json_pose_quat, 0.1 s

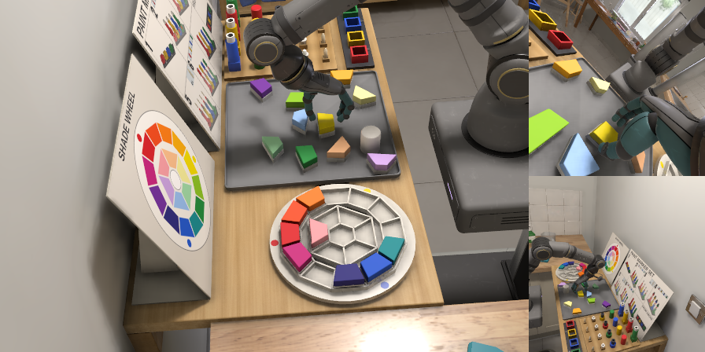R 397 -15 43, 0 0 -100, -100 0 0, 39, tips 13 13 105, 17 65 105, 4 65 105. Base. Camera 468 880 865, 5 -67 -74, -100 2 -8
{"arm": {"position": [0.397, -0.015, 0.043], "rotation": [0.001, -0.708, 0.706, -0.001], "gripper": 0.039, "thumb": [0.013, 0.013, 0.105], "index": [0.017, 0.065, 0.105], "middle": [0.004, 0.065, 0.105]}, "base": [0.000, 0.000, 0.000]}

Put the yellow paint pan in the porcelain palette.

{"arm": {"position": [0.397, -0.014, 0.028], "gripper": 0.040}}
